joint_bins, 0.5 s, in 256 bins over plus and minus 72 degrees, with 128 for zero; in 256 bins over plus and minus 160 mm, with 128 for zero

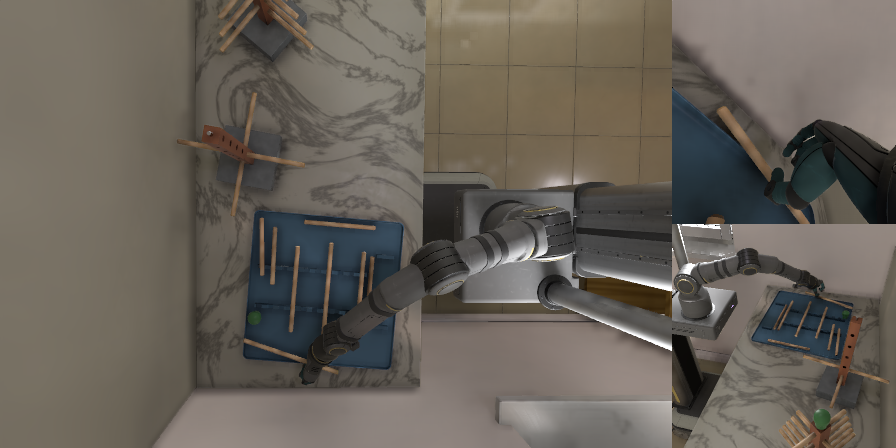R joints -10 67 33 70 21 6 -81, 572 373 46, 29 11 -95, 33 92 21, 10, tips 15 23 90, 14 56 91, 5 36 63. Torso joints 570. Base. Camera 519 -45 1106, -3 3 -100, -100 0 3

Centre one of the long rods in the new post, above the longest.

125 139 129 117 126 128 126 32 128 128 128 128 128 128 128 128 128 128 128 128 128
